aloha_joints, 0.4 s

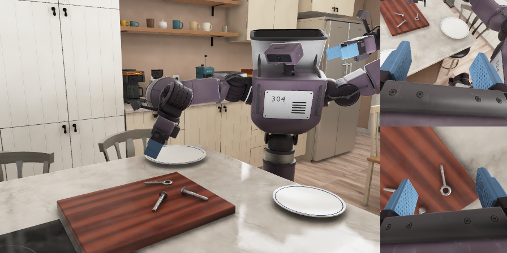R joints 77 71 -50 86 61 -103 -76, 716 -446 137, 11 -43 -90, -97 -23 -1, 94. L joints 2 122 43 130 4 28 -59, 436 117 418, 17 -94 -31, -98 -17 -2, 94. Torso joints 189. Camera 1564 -174 405, -96 -18 -22, -18 98 0
[0.039, 2.125, 0.744, 2.273, 0.070, 0.497, -1.027, 1.00, 1.339, 1.233, -0.870, 1.494, 1.065, -1.806, -1.332, 1.00, 0.189]

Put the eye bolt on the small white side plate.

[0.040, 2.125, 0.744, 2.273, 0.070, 0.497, -1.026, 1.00, 1.306, 1.203, -0.882, 1.477, 1.037, -1.764, -1.315, 0.38, 0.189]
